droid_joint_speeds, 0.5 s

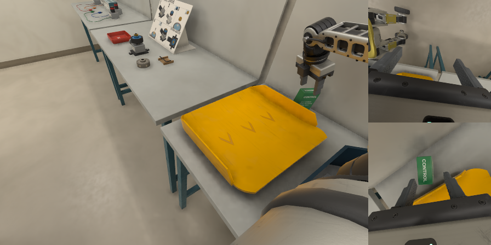R joints 99 85 -109 62 -109 82 90, 320 -727 136, -14 -38 -92, -94 35 0, 58. L joints 124 37 -85 96 -59 110 156, 380 150 406, 0 0 -100, 100 0 0, 110. Torso joints 460. Base. Head -32 45. Camera 109 -43 485, 60 -37 -71, -53 -85 0

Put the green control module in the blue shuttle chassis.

[-0.03, -0.03, -0.01, -0.08, 0.03, -0.02, -0.01, 0.47, 0.00, 0.00, 0.00, 0.00, 0.00, 0.00, 0.00, 0.00, 0.000, 0.000, 0.000, 0.000, 0.00, 0.00]
